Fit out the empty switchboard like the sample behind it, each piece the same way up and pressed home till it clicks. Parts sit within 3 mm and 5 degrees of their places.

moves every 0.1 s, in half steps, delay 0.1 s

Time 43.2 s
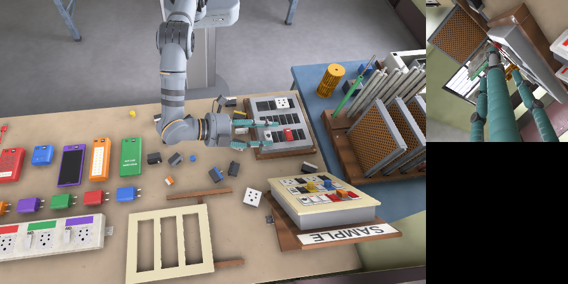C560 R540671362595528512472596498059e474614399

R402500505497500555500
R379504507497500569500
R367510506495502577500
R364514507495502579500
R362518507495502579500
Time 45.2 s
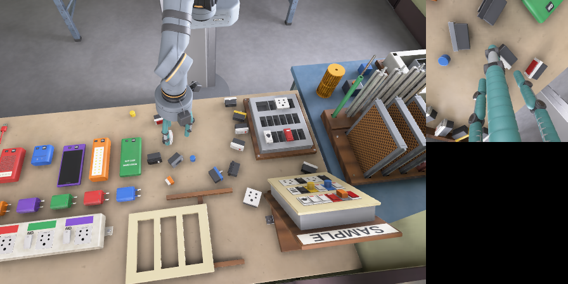C560 R467684367488599500401488499066e483581417

R502524500
R500512500498500500477
hold
R500502500
hold
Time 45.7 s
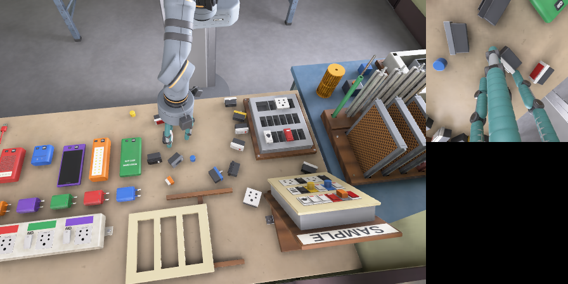C560 R467688367487599500401487499054e483583416

hold
hold
hold
hold
R500502500
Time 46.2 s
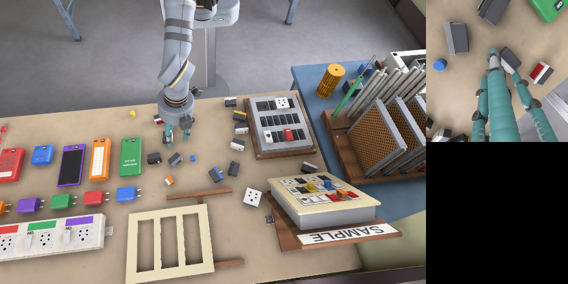C560 R467688367487599500401487498052e483583416

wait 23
R500490500
R504478499501500496500
R529472499501500486500
R560472498505498472500
R596472497507496454500
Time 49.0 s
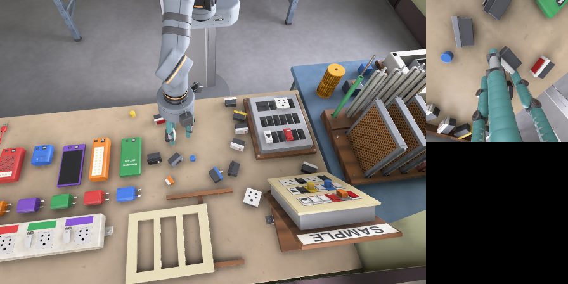C560 R473682367497600501400497498052e482581417

R621472495506496442500
R631470495506496435500
R633468496506496434500
R631466493506496434500
R631464495506498434500
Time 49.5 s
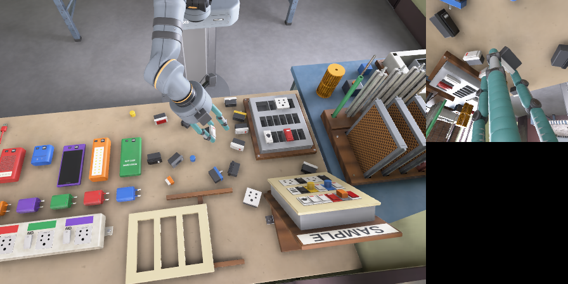C560 R507674365551586508414551495052e477585412

R633462496505498431500
R629464495504498433500
R629472495504498435500
R625480494504500435500
R604494495503502445500
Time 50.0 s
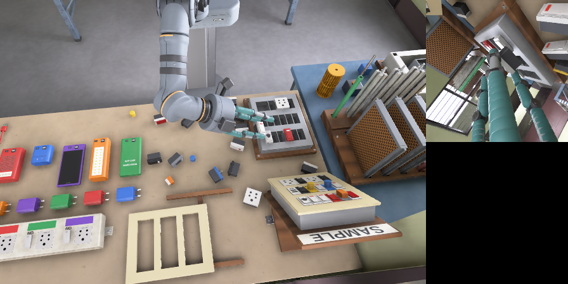C560 R543666364590541513459591497052e479602403

R575508496502502459500
R542516498501502478500
R515516499
R502510500
R500504500500500500500
